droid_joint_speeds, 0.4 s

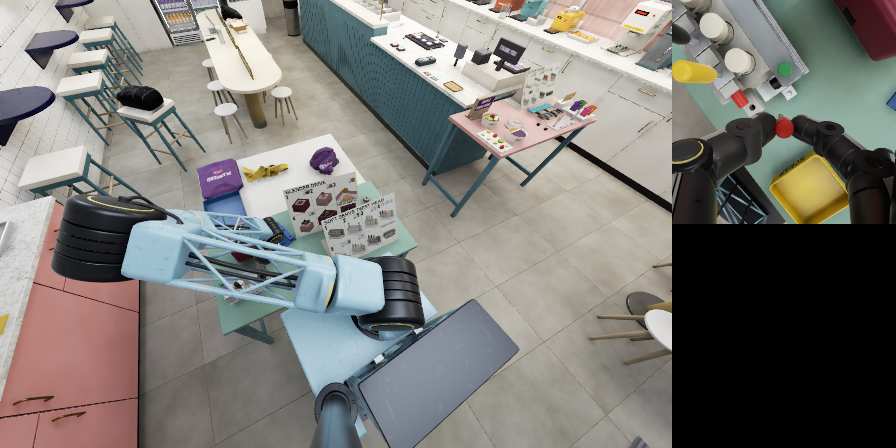R joints -58 64 -39 130 120 48 -35, 516 242 212, 14 28 -95, 72 -69 -10, 8, tips 0 -17 175, 30 106 172, 0 14 177, -30 95 176. Torso joints 867. Base. Camera 1 168 1165, 47 -28 -84, -51 -86 0

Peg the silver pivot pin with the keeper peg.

[-0.31, 0.06, 0.02, 0.13, 0.43, 0.05, -0.41, 1.00, 0.000, 0.000, 0.000, 0.000, 0.000, 0.000, 0.000, 0.000, 0.000, 0.000, 0.000, 0.000, 0.000, 0.000, 0.000, 0.000]
